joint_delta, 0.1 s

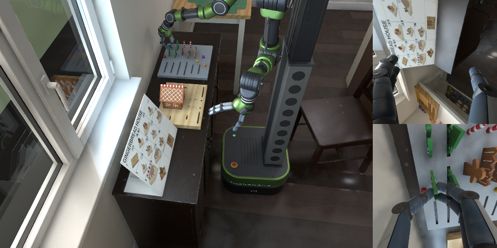R joints 17 27 47 12 -41 159, 634 -376 893, -9 0 -100, -99 5 9, 1, tips 0 -8 145, 12 10 146, -12 10 147. L joints 71 -24 137 0 -105 -71, 250 448 1099, 68 10 -73, -74 9 -67, 126, tips 0 75 145, 12 -74 147, -12 -74 147. Torso joints 826. Base. Camera 272 1378 2161, 10 -64 -76, -99 -10 -5

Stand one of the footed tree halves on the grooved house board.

R488464593549422391499t500512494i500491496m500489495 L500500500500500500500
